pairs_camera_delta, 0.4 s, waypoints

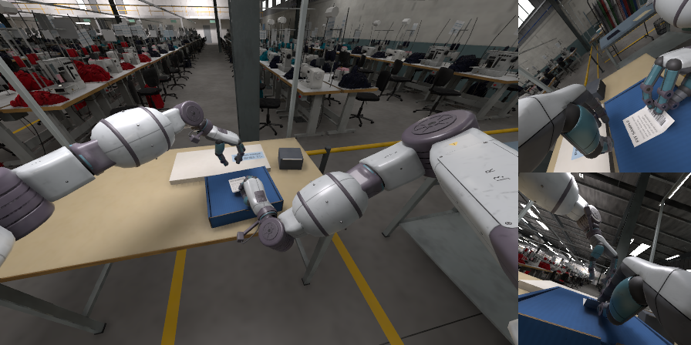R -63 65 689, -39 0 92, -6 -100 -3, 0, tips 22 44 153, 29 60 154, 5 63 155. L -119 -51 748, 3 72 69, -93 28 -25, 30, tips 21 -33 153, 30 -83 155, 6 -84 154. Base. Camera 580, 0 -77 -63

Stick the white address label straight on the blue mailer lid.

R: position x=+0 y=+0 z=+0 rotation rx=+0.1 ry=+0.5 rz=+0.5 thumb thumb_x=+1 thumb_y=+10 thumb_z=-3 index index_x=+0 index_y=-4 index_z=-1 middle middle_x=+1 middle_y=-5 middle_z=-3 | L: position x=+0 y=+0 z=+0 grip=-1 thumb thumb_x=+0 thumb_y=-1 thumb_z=+0 index index_x=+0 index_y=+0 index_z=+0 middle middle_x=+0 middle_y=+0 middle_z=+0 | base forward=+0 left=+0 turn_left=+0.0
